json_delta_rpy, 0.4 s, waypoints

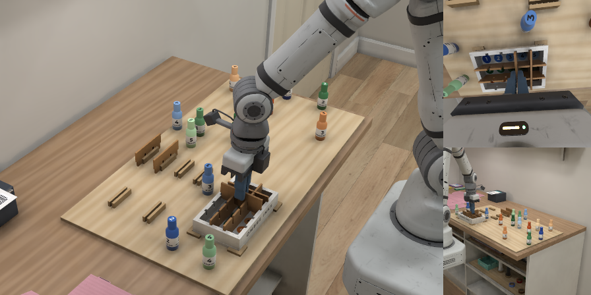R 396 211 71, 5 0 -100, 5 -100 0, 3. Camera -103 1093 894, 43 -69 -58, -84 -55 3

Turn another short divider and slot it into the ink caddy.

{"arm": {"position": {"x": -1.7, "y": -1.1, "z": -4.0}, "rotation": {"roll": 0.1, "pitch": 0.0, "yaw": 0.0}, "grip": 0.00}}
